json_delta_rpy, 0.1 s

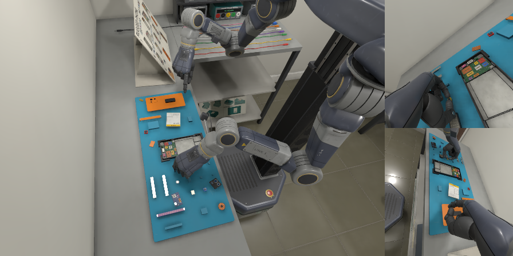R 374 -229 894, -11 -15 -98, 56 81 -19, 0, tips 33 78 94, 29 110 121, 5 40 64, -10 37 59, -22 38 55. L 462 147 813, 0 0 -100, -99 -10 0, 0, tips 18 -36 106, 19 -56 107, 7 -43 72, -10 -40 63, -21 -39 57. Base. Camera 553 447 1518, -18 -55 -82, -97 24 5

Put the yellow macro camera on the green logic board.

{"left": {"position": {"x": 0.1, "y": 0.2, "z": 2.9}, "ring": {"ring_x": 0.0, "ring_y": -0.5, "ring_z": -1.0}, "little": {"little_x": -0.5, "little_y": -1.0, "little_z": -1.3}}}
